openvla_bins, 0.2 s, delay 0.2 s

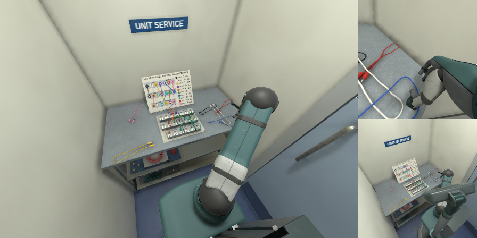R 456 -31 949, -18 47 87, 81 -43 40, 32, tips 15 14 109, 15 79 110, 6 43 74. Base. Head -19 47. Camera 740, 0 -68 -73

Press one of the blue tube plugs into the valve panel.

102 145 125 127 123 121 51 127 125 128 127 132 127 128 128 128 128 128 128 128 128
